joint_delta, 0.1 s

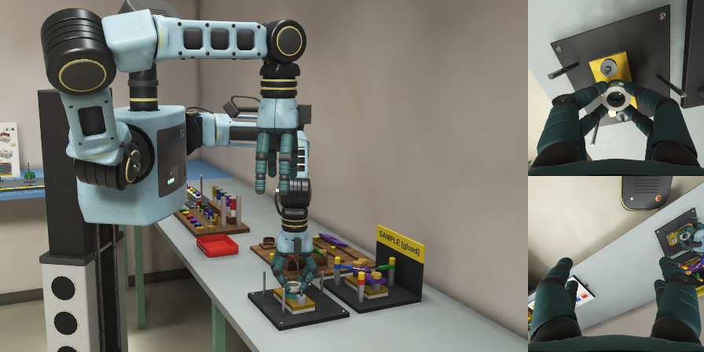R joints -10 132 31 109 -45 90 125, 389 -272 381, 0 0 -100, 0 100 0, 112, tips 19 -66 131, 19 66 131, -19 66 131, -19 -66 131. L joints 90 26 -110 109 -97 72 101, 386 49 62, 0 1 -100, 96 29 0, 20, tips 19 18 130, 19 -18 131, -19 -18 130, -19 19 130. Torso joints 665. Base. Camera 509 -1156 566, -16 97 -20, 99 16 1

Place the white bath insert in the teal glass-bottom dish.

L492502495498489489500485t499495498i500509497m500509497r500492497 B500500500
